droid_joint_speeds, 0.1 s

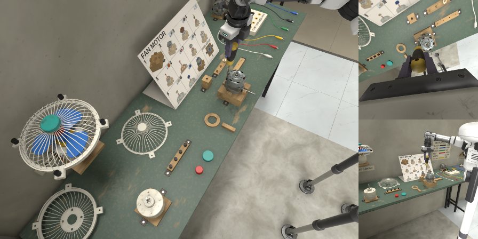R joints 50 111 -82 87 -70 98 53, 778 -29 286, 1 0 -100, -22 -97 0, 31. Torso joints 631. Base. Camera 563 596 913, 31 -39 -87, -84 -53 -6

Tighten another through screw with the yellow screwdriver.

[-0.02, -0.08, 0.19, -0.08, -0.09, 0.20, -1.78, 0.81, 0.000, 0.000, 0.000, 0.00]
